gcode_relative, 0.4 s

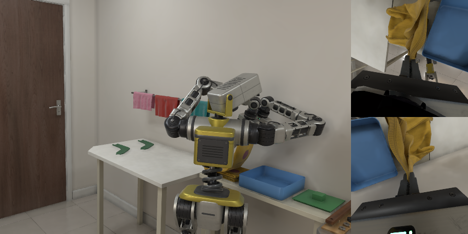R 418 -179 279, 25 24 -94, 48 81 33, 4. L 308 -111 278, 24 24 -94, -47 -82 -33, 3. Base. Camera -1454 -164 649, 96 24 -16, 25 -97 4

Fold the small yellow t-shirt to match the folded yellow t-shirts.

T1 G91 G1 X-3.6 Y-7.4 Z-7.6 A-1.3 B0.7 C-0.1 S1.1
T2 G91 G1 X-3.5 Y-7.2 Z-6.7 A-1.1 B0.7 C0.0 S0.0
